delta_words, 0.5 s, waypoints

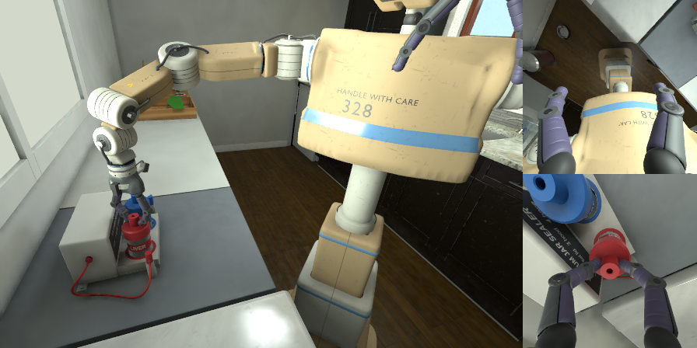R -317 467 553, 0 100 0, 96 0 -27, 23, tips 0 -20 145, 0 19 146. L 282 30 399, 0 100 0, -89 0 45, 126, tips 0 75 146, 0 -74 147. Base. Camera 609, 3 48 87, 100 -6 0

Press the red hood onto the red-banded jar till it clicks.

R up 26 near 1 ccw 1 open 19t500492501i500511501 L left 1 tipaway 0 B500500500
